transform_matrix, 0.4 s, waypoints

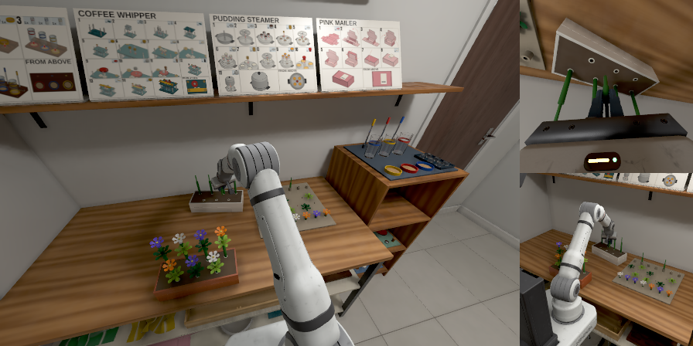R 771 181 167, 46 19 -87, -40 92 -1, 11. Base. Camera 10 131 765, 81 -18 -56, -21 -98 0
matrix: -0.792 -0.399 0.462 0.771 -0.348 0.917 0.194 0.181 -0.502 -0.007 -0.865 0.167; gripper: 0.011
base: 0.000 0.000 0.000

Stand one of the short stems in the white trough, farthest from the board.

matrix: -0.790 -0.400 0.465 0.798 -0.348 0.916 0.198 0.272 -0.505 -0.005 -0.863 0.164; gripper: 0.000
